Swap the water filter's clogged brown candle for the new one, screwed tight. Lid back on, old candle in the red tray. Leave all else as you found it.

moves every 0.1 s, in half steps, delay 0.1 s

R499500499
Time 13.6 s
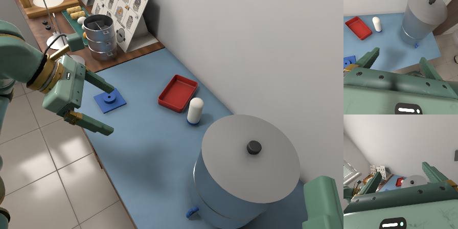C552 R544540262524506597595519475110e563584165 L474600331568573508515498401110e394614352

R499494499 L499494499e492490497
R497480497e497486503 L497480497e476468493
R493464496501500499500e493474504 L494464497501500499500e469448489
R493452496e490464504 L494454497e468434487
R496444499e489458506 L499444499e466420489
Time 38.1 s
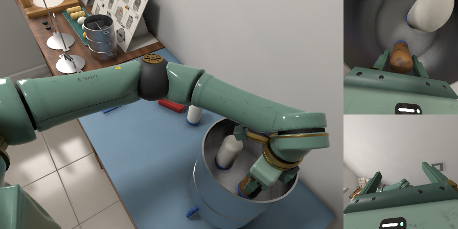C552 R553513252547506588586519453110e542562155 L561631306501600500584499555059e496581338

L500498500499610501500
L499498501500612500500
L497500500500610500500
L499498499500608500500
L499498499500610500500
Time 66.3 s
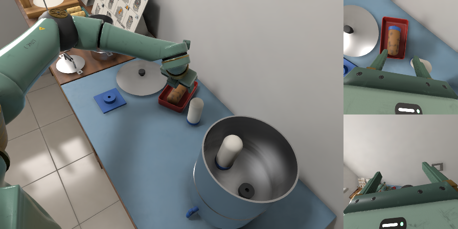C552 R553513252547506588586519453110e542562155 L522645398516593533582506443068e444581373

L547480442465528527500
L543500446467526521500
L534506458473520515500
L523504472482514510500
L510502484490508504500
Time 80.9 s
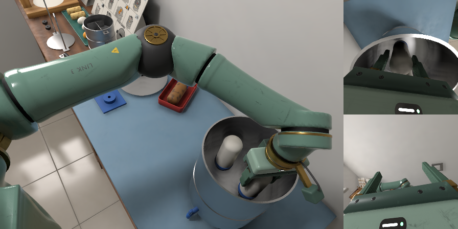C552 R553513252547506588586519453110e542562155 L561630305500600499406499466059e497566337

L500500500503390500500
L499498499503390500500
L499498499501390499500
L497500500501390499500
L500500500500392500500
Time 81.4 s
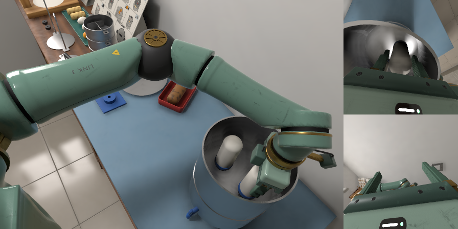C552 R553513252547506588586519453110e542562155 L561630305500600500482500402059e497568337

L500500500500390500500e501520501
L499498499503392500500
L499500499503392500500
L499498499500390500500
L499500499500390500500
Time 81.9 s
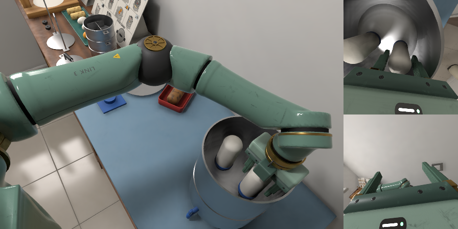C552 R553513252547506588586519453110e542562155 L561630305500600499575500434059e497572338

L500500500503390500500
L500500500501390501500
L499498499500392500500
L497498500503390500500
L499500501503398500500
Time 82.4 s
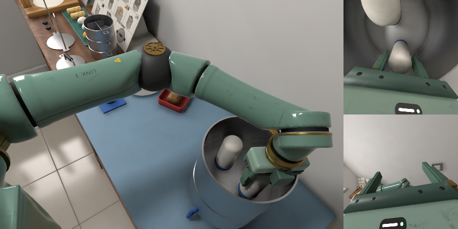C552 R553513252547506588586519453110e542562155 L561630305500600500595500531059e497576338

L500500500500436500500
hold
hold
L499498499500500500460
L499498499500500500460
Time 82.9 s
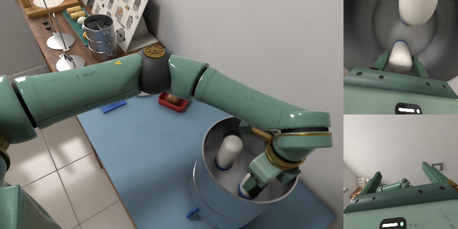C552 R553513252547506588586519453110e542562155 L561630305499600499582501557048e497577338

L500498500500500500460
L500498500500500500490
L500498500500508500490
L500498500500548500490
L500498500500588500500
L500498500500606500500
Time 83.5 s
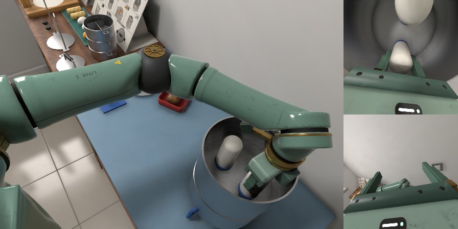C552 R553513252547506588586519453110e542562155 L561630305500600500593500536048e497576338

L501498501497610500500
L501498501497612500500e500492500
L501500501497612500500
L501498501497608500500
L503500500499610501500
